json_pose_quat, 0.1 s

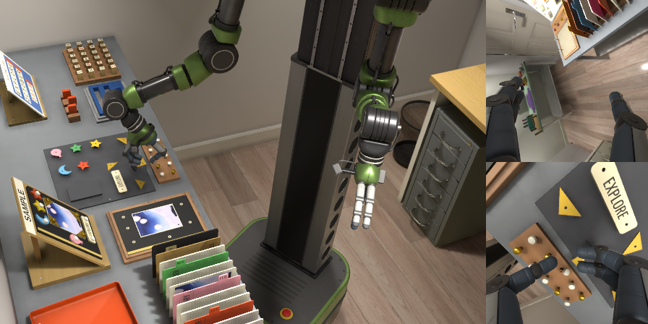R 341 -367 33, -4 6 -100, 52 -85 -7, 25, tips 0 -21 130, 12 20 130, -12 21 131. L 404 374 341, 69 32 -65, -59 -28 -76, 126, tips 0 75 145, 12 -74 147, -12 -74 147. Base. Camera 1414 687 1434, -62 -40 -68, -60 80 8
{"right": {"position": [0.341, -0.367, 0.033], "rotation": [0.033, -0.962, -0.272, 0.009], "gripper": 0.025, "thumb": [0.000, -0.021, 0.130], "index": [0.012, 0.020, 0.130], "middle": [-0.012, 0.021, 0.131]}, "left": {"position": [0.404, 0.374, 0.341], "rotation": [0.352, -0.766, 0.488, -0.226], "gripper": 0.126, "thumb": [0.000, 0.075, 0.145], "index": [0.012, -0.074, 0.147], "middle": [-0.012, -0.074, 0.147]}, "base": [0.000, 0.000, 0.000]}

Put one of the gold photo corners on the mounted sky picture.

{"right": {"position": [0.326, -0.399, 0.026], "rotation": [0.032, -0.982, -0.186, 0.006], "thumb": [0.000, -0.022, 0.129], "middle": [-0.012, 0.021, 0.130]}, "left": {"position": [0.404, 0.374, 0.340]}}
